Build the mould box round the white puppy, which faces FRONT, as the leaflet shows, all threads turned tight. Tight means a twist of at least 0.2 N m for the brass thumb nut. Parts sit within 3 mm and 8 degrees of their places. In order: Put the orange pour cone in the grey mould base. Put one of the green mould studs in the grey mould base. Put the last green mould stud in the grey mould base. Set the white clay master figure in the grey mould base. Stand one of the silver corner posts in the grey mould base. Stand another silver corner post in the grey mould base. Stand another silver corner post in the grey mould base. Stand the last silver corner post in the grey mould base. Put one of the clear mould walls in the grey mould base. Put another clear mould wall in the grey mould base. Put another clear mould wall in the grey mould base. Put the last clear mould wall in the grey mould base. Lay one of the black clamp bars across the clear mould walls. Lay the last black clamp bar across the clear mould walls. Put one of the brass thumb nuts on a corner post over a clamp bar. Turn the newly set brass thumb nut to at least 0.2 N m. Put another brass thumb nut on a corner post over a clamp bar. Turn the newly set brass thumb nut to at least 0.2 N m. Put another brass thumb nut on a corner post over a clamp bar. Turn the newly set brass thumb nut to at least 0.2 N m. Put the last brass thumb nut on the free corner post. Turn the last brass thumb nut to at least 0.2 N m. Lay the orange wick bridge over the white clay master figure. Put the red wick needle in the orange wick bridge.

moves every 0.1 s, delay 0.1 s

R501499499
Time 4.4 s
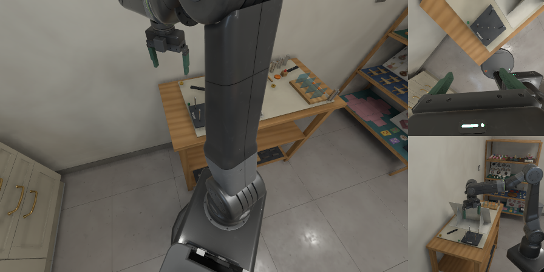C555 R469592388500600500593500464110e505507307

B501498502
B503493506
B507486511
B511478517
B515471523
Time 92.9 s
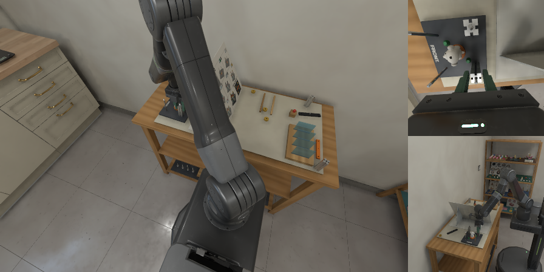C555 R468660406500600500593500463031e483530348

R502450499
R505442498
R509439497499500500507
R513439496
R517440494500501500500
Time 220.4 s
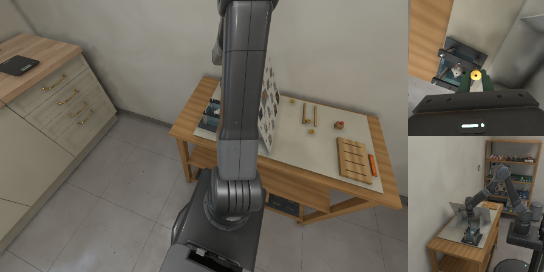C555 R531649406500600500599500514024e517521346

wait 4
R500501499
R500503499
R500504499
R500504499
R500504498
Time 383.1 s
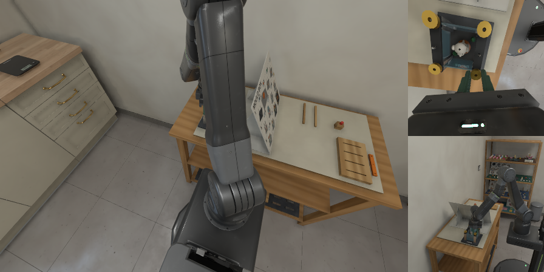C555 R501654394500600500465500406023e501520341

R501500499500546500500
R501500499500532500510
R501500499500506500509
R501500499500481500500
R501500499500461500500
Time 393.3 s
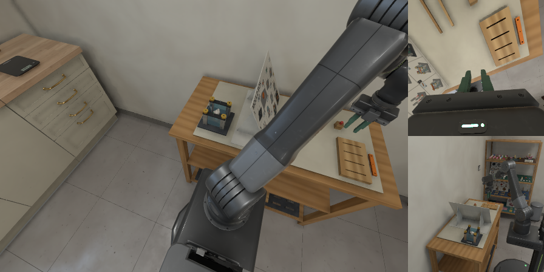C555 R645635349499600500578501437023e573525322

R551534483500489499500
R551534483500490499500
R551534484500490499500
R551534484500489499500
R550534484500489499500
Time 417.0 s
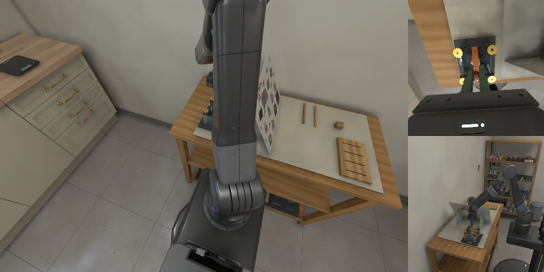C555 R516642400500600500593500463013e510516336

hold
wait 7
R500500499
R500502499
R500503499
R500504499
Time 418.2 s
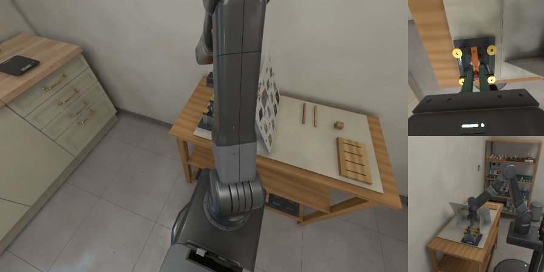C555 R516643400500600500593500463013e510517337

R500504499
R501504499
R501505499
R500505499
R500505499
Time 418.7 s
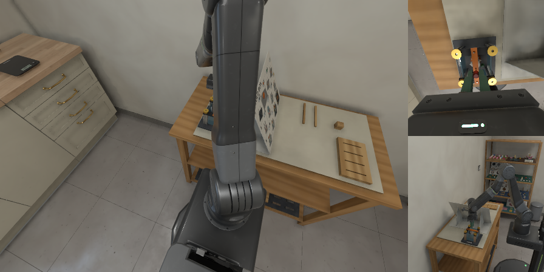C555 R516645401500600500593500463013e510518339

R500504498
R501503498
hold
hold
hold
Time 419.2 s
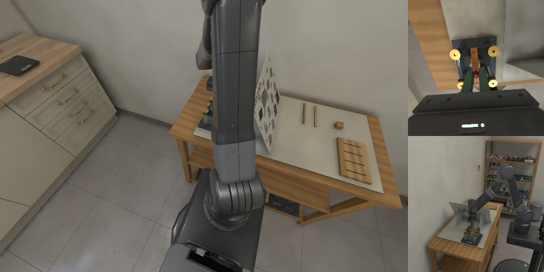C555 R516647400500600500593500463013e510518340

R500504499
R500508499
R500509500
R500508499
R500506499
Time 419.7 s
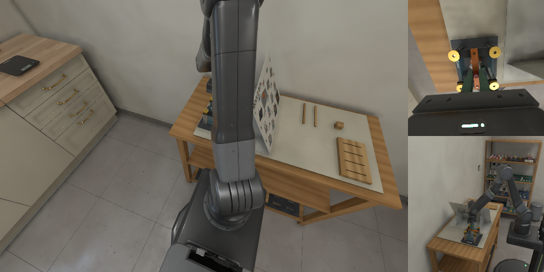C555 R516651400500600500593499463013e509520342

R500504499500500501510
R501502499
hold
hold
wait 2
R500493499
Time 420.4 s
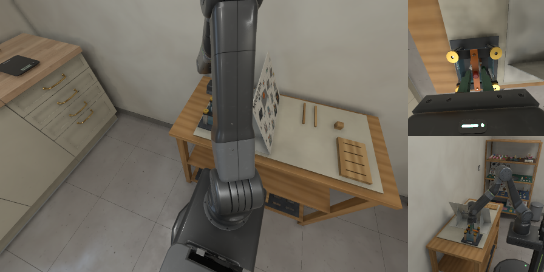C555 R516653400500600500593500463023e509521344

R500485498
R500475493
R501466488
R501461481
R501460477500500500537
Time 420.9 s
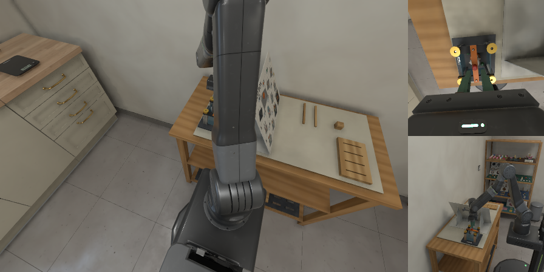C555 R516640397500600500593500463023e511514331

R501466478
R501473483
R500482489
R500489493
R501495496
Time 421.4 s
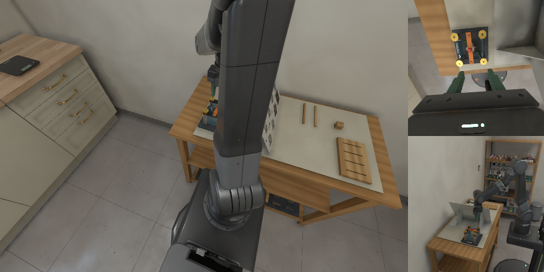C555 R516626389500600500593500463060e513508316

hold
hold
hold
hold
hold
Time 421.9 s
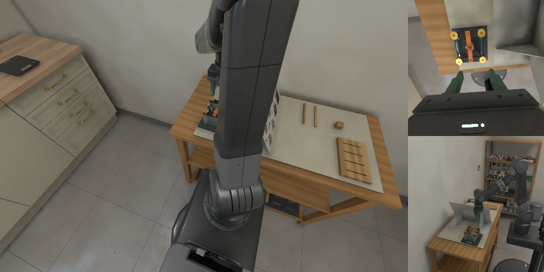C555 R516625388500600500593500463060e513508316

hold
hold
hold
hold
hold
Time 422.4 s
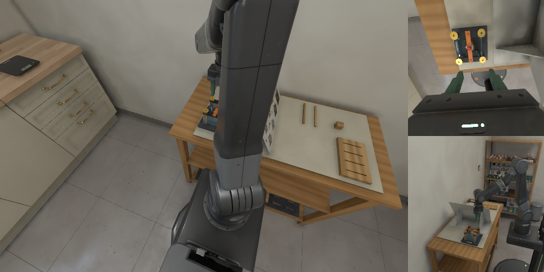C555 R516625388500600500593500463060e513508316

done
